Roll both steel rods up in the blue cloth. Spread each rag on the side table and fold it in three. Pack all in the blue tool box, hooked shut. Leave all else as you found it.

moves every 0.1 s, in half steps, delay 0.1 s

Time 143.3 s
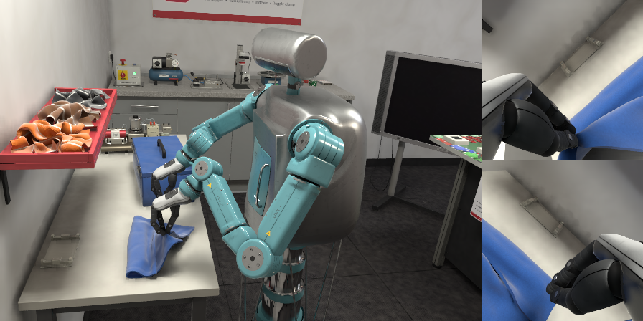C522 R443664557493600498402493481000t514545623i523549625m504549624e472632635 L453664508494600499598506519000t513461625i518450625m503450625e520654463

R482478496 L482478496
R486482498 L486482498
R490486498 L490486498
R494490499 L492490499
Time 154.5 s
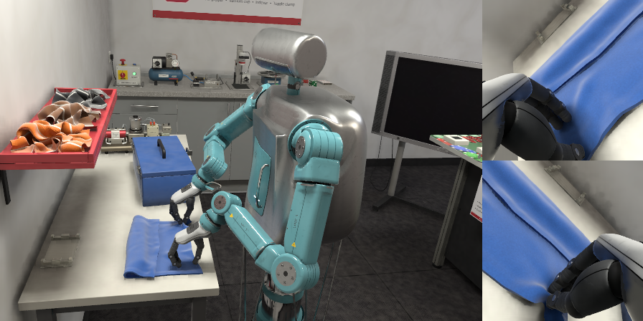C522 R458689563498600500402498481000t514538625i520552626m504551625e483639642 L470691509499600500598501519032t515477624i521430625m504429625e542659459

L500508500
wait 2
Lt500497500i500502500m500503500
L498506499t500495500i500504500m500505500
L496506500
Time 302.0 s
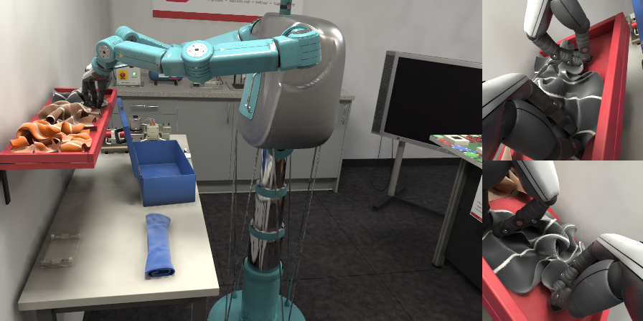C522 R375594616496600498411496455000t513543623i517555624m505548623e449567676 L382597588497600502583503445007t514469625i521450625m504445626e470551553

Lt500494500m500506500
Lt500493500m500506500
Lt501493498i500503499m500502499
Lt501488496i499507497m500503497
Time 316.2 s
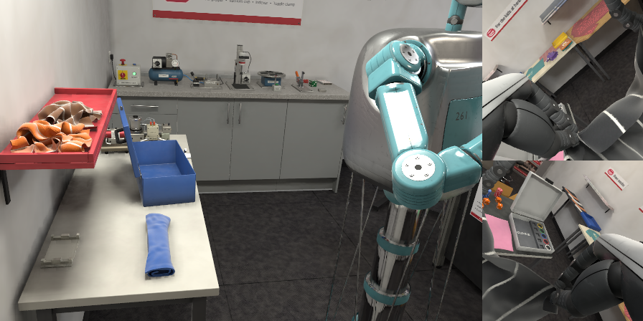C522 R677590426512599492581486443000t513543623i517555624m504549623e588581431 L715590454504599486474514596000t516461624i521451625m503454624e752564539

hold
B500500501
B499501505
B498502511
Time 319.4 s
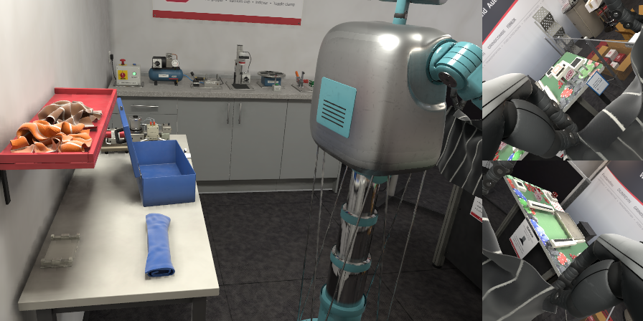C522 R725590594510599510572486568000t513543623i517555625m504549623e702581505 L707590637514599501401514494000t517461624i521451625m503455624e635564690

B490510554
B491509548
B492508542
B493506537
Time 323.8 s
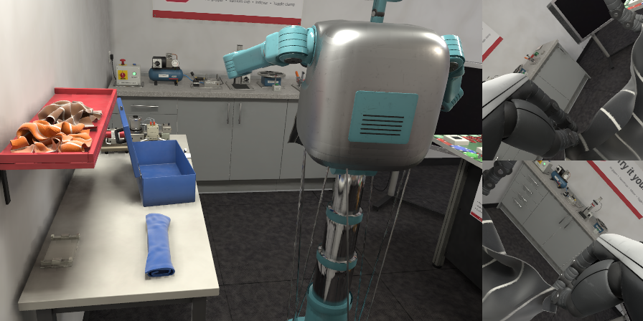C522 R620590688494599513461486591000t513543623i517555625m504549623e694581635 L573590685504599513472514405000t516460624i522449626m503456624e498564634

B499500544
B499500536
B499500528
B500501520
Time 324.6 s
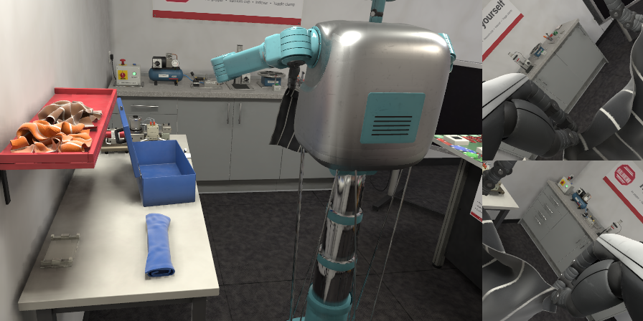C522 R602590689492599512447486584000t513543623i517555625m504549623e682581651 L556590679502599514487514402000t516460624i522449626m503456624e489564615

hold
hold
hold
hold
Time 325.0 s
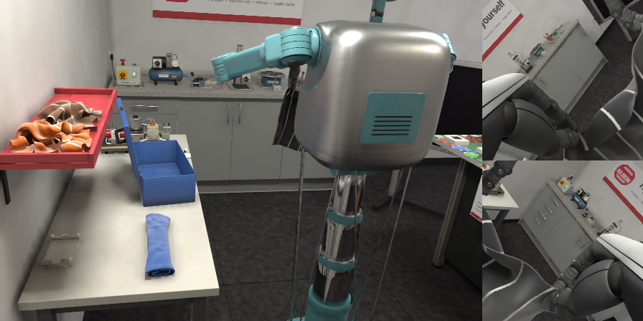C522 R602590689492599512447486584000t513543623i517555625m504549623e682581651 L556590679502599514487514402000t516460624i522449626m503456624e489564615

hold
hold
hold
hold
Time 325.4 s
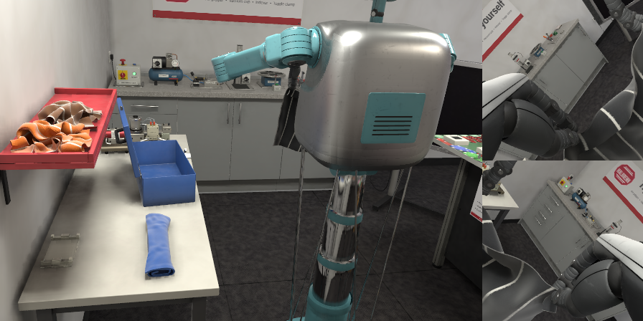C522 R602590689492599512447486584000t513543623i517555625m504549623e682581651 L556590679502599514487514402000t516460624i522449626m503456624e489564615

hold
hold
B500500504
B500501510
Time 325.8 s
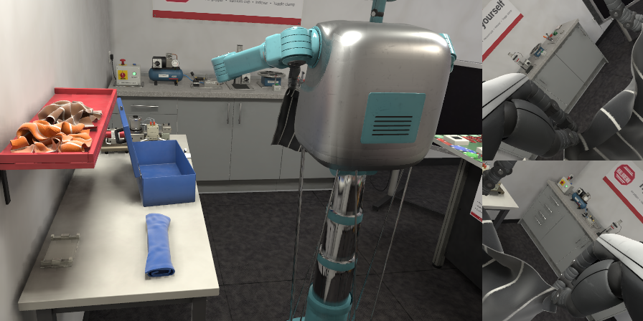C522 R602590689492599512447486584000t513543623i517555625m504549623e682581651 L556590679502599514487514402000t516460624i522449626m503456624e489564615

B500502517
B501502524
B501502531
B500503537
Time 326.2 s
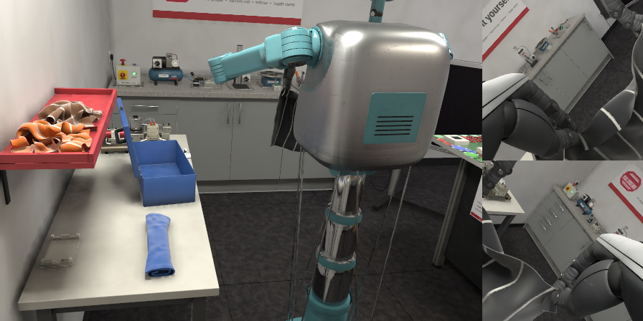C522 R594590689492599512442486581000t513543623i517555625m504549623e677581654 L549590676501599514493514401000t516460624i522449626m503456624e486564609

B500504543
B501505549
B501505555
B501505560
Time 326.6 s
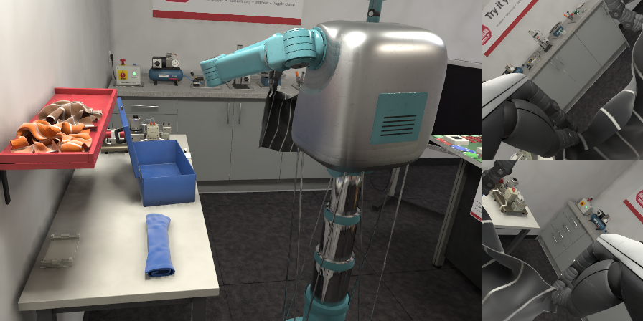C522 R577590687490599510432486572000t513543623i517555624m504549623e665581664 L534590668499599514506514401000t516460624i522449626m503456624e481564594

B501505564
B501506568
B501506572
B501507576
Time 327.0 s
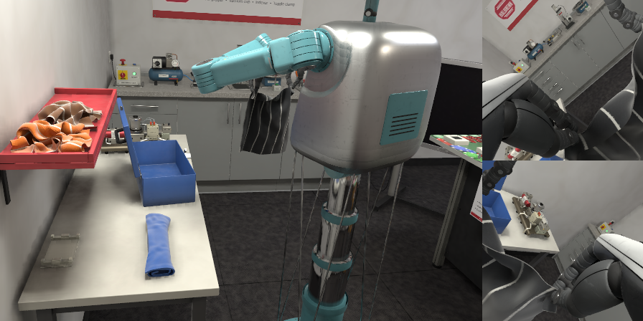C522 R552590680488599508419486557000t512543623i517555624m504549623e644581674 L514590653496599514526514404000t516460624i522449626m503456624e477564571

B501507578
B501507580
B500507582
B500507583
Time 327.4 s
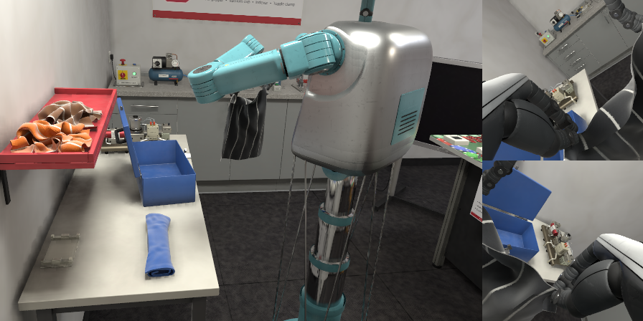C522 R525590665487599505408486536000t512544623i517555624m504549623e616581681 L494590629493599512548514414000t516460624i522449626m503456624e478564541

B501507584
B501507584
B501507583
B501507582
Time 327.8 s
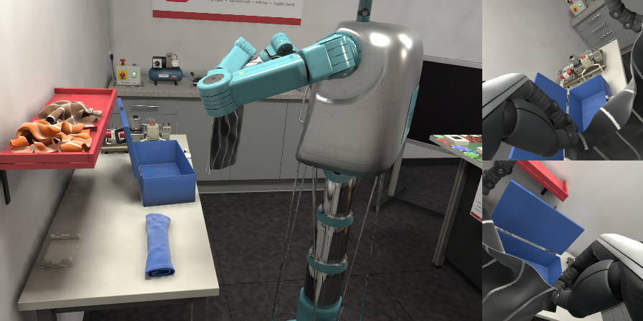C522 R502590642486599502402486511000t512544623i517555624m504549623e585581681 L481590600490599510569514429000t516459624i522449626m503456624e488564511

Rt506523489 B501507580
B501507578
B501507575
B501506572
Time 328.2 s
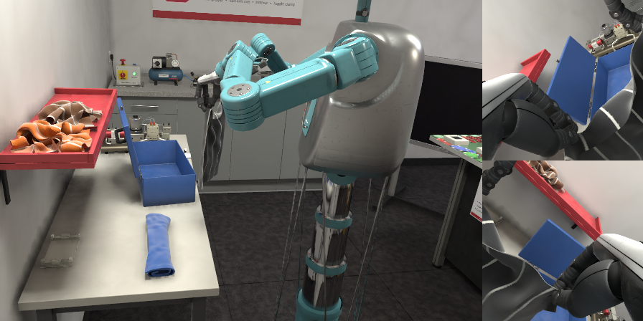C522 R485590616486599498402486487000t512544623i517555624m504549623e556581674 L475590570488599508584514447000t517457623i521452625m503455624e503564485

Lt502476488 B501506568
B501505564
B501505559
B501505554
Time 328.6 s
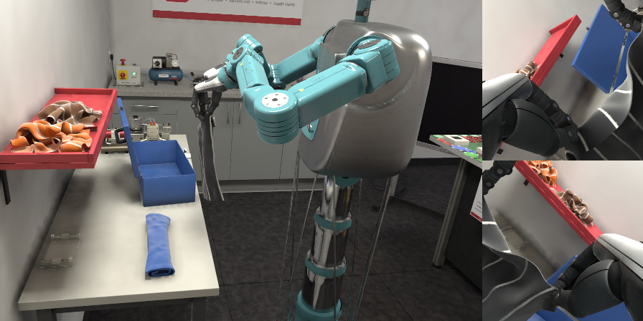C522 R476590591486599495407486467000t512544623i517555624m504549623e534581662 L476590544487599505593514466000t517457623i521451625m503455624e522564466

B501504548
B500504542
B500503536
B500503530
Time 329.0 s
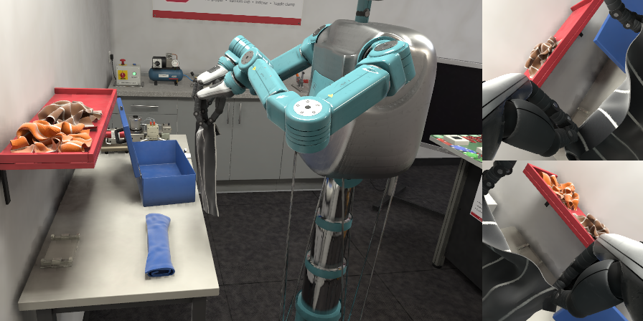C522 R473590573487599493412486454000t512544623i517555624m504549623e519581651 L480590527486599503597514479000t517457623i521451625m503455624e537564455

B501502523
B501501516
B500501510
B502500504
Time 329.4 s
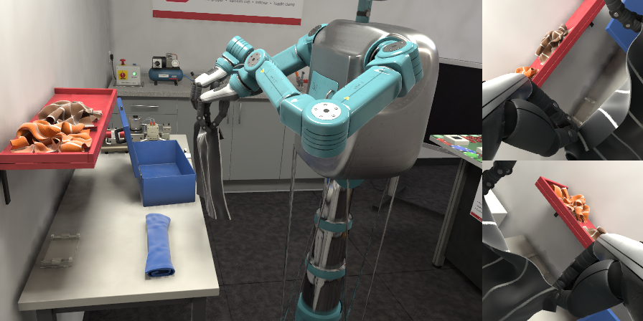C522 R473590565488599493415486449000t512544623i517555624m504549623e513581645 L482590519486599502598514485000t517457623i521451625m503456624e545564451

B511500500
B525500499
B539500500
B550499500
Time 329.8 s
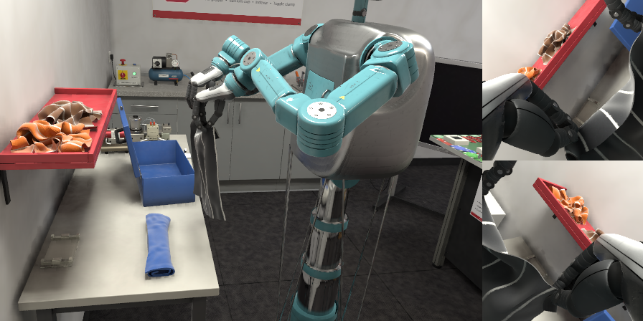C522 R467589564487599492416485449000t512544623i517555624m504549623e508581643 L477589518486599502598515485000t517457623i521451625m503456624e541564450

B556499500
B555499499
B549499499
B538499500
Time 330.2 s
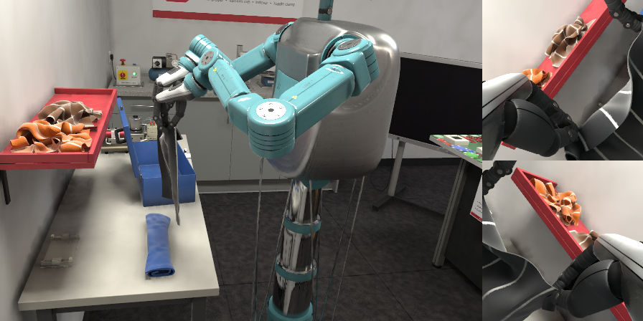C522 R442590559488599493415486449000t512544623i517555624m504549623e485581639 L452590513486599502598514485000t517457623i521451625m503455624e518564445

B524500500
hold
hold
hold
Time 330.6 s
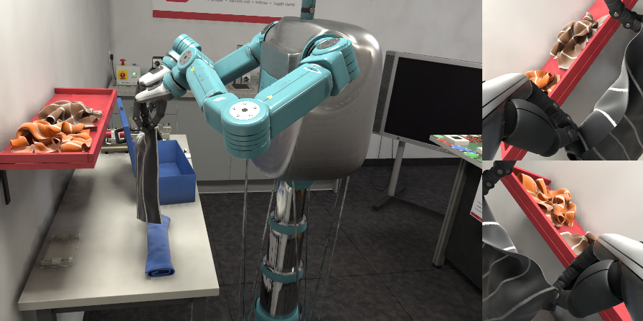C522 R433590557488599493415486449000t512544623i517555624m504549623e474581636 L442590511486599502598514485000t517457623i521451625m503456624e506564443

hold
hold
hold
hold
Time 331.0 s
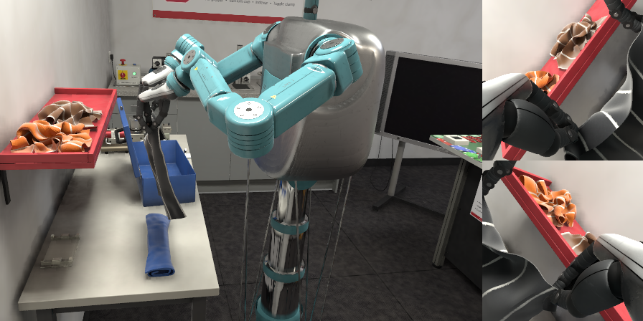C522 R434590557488599492415486449000t512544623i517555624m504549623e474581636 L444590511486599502598514485000t517457623i521451625m503456624e507564443

hold
hold
hold
hold
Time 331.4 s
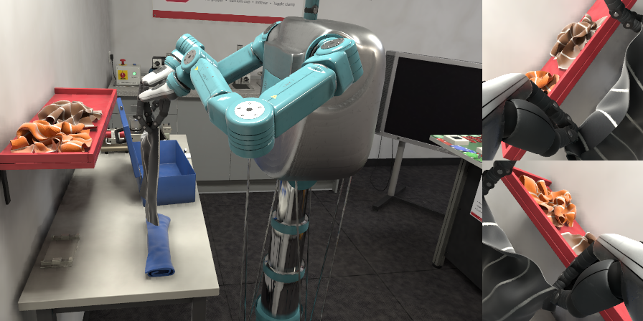C522 R435590557488599492415485449000t512544623i517555624m504549623e474581636 L444590511486599502598514485000t517457623i521451625m503456624e507564443

hold
hold
hold
hold
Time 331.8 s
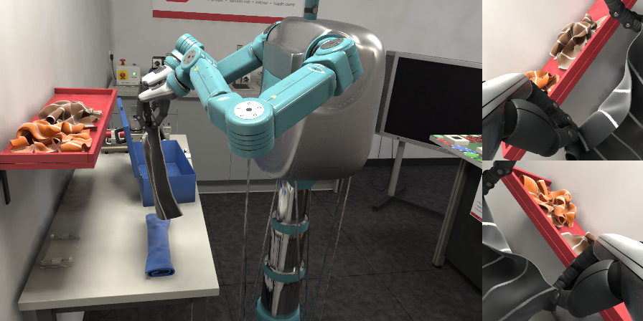C522 R435590557488599492415485449000t512544623i517555624m504549623e474581636 L444590511486599502598514485000t517457623i521451625m503456624e507564443

hold
hold
hold
hold
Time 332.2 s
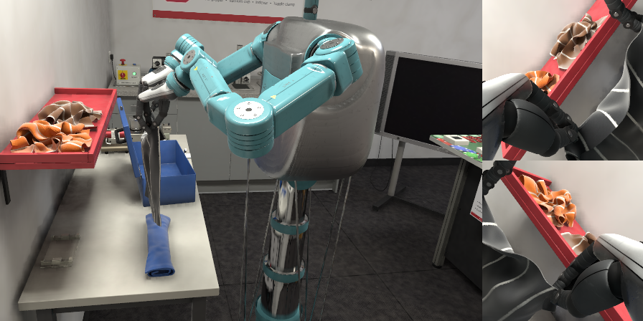C522 R435590557488599492415486449000t512544623i517555624m504549623e474581636 L444590511486599502598514485000t517457623i521451625m503456624e507564443

hold
hold
hold
hold
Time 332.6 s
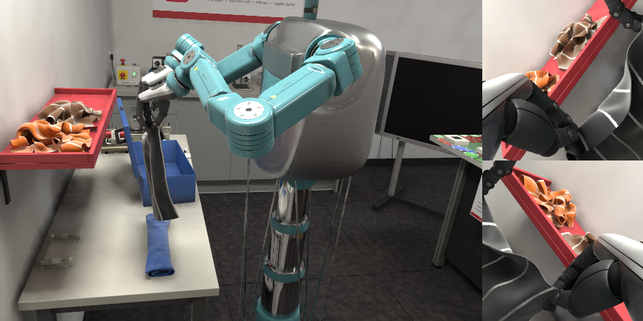C522 R434590557488599492415486449000t512544623i517555624m504549623e474581636 L444590511486599502598514485000t517457623i521451625m503456624e507564443

hold
hold
hold
hold
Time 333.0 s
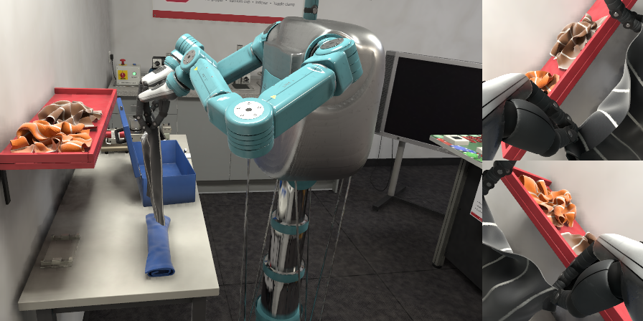C522 R435590557488599492415486449000t512544623i517555624m504549623e474581636 L444590511486599502598514485000t517457623i521451625m503455624e507564443

hold
hold
hold
hold
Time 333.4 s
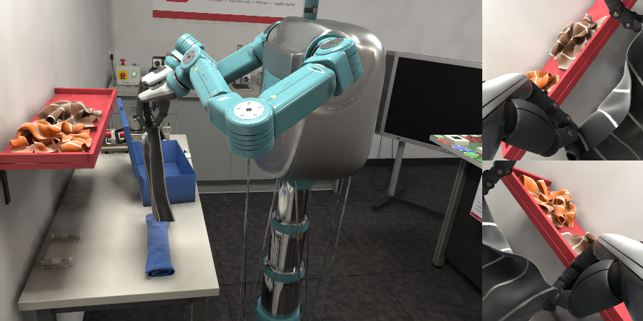C522 R435590557488599492415486449000t512544623i517555624m504549623e474581636 L444590511486599502598514485000t517457623i521451625m503455624e507564443

hold
hold
hold
hold
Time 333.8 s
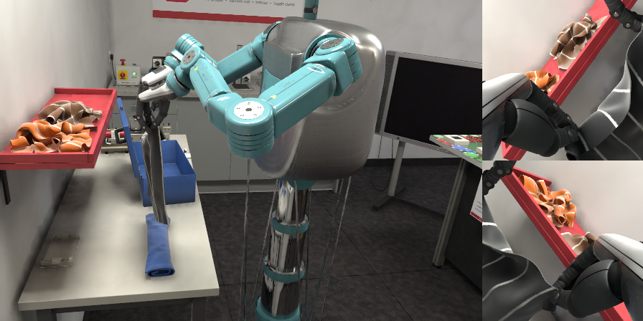C522 R435590557488599492415486449000t512544623i517555624m504549623e474581636 L444590511486599502598514485000t517457623i521451625m503456624e507564443

hold
hold
hold
hold
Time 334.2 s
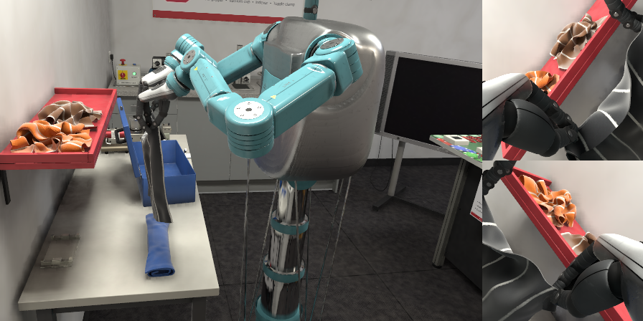C522 R435590557488599492415486449000t512544623i517555624m504549623e474581636 L444590511486599502598514485000t517457623i521451625m503456624e507564443

hold
hold
hold
hold
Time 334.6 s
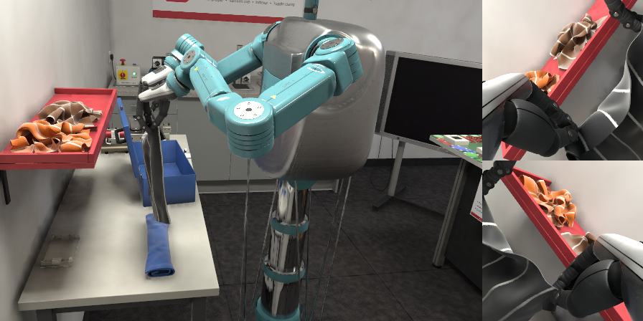C522 R435590557488599492415486449000t512544623i517555624m504549623e474581636 L444590511486599502598514485000t517457623i521451625m503456624e507564443

hold
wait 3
B506500500
B518499500
B530497500
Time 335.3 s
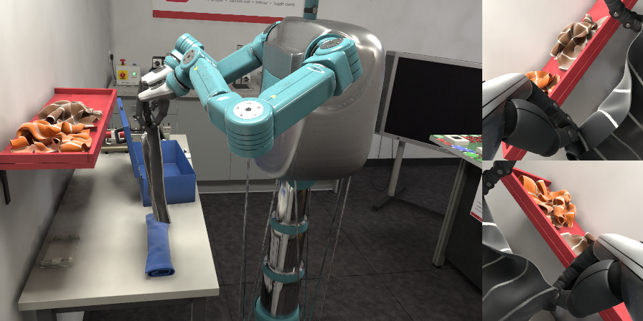C522 R434590557487599492415485449000t512544623i517555624m504549623e473581636 L443590511486599502598514485000t517457623i521451625m503456624e506564443

B531497501
B520498501
hold
hold
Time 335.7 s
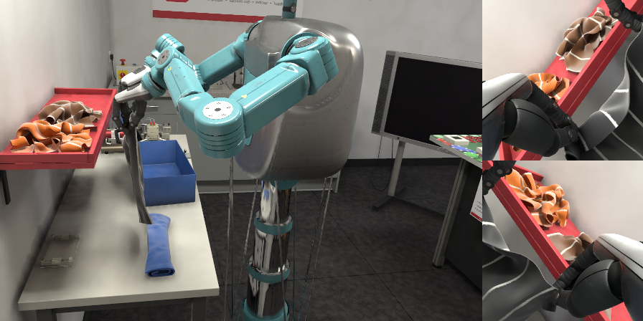C522 R420591555488599493415486449000t512544623i517555624m504549623e462581635 L429591509487599502598513486000t517457623i521451625m503455624e495564441

hold
hold
hold
hold
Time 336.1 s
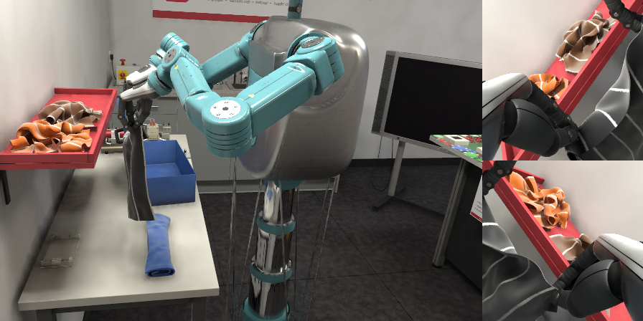C522 R423590556488599492415486449000t512544623i517555624m504549623e462581635 L432590509486599502598514485000t517457623i521451625m503456624e495564441

hold
hold
hold
hold
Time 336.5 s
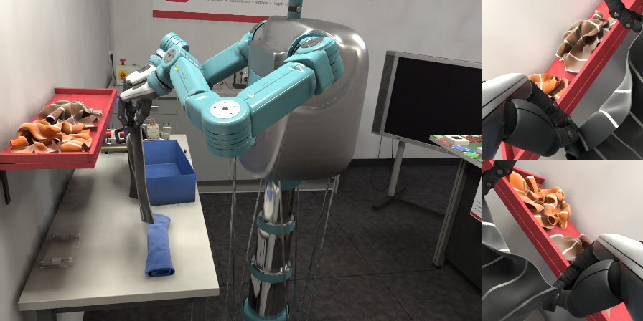C522 R423590556488599492415485449000t512544623i517555624m504549623e462581635 L432590510486599502598514485000t517457623i521451625m503456624e495564441

hold
R500498500498500505500 L500498500500500504500
R500496500493502510500 L498498499501498512500
R496496500490502517500 L495498496502498521500
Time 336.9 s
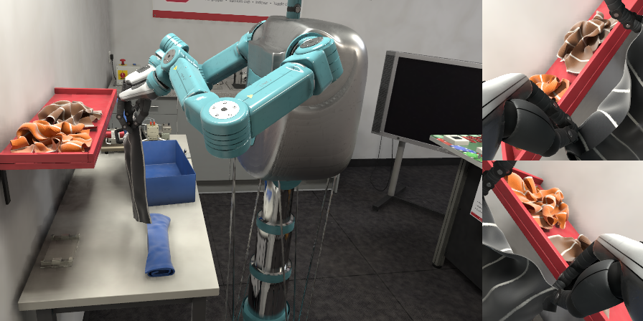C522 R422590555485599491416483449000t512544623i517555624m504549623e462581635 L432590509484599502598516486000t517457623i521451625m503456624e495565441

R491496500488502521500 L493496495504498526500
R491496500486504527500 L492494494504498530500
R491496500483504528500 L491496496503498532500
R492496499483504530500 L491496496503496534500
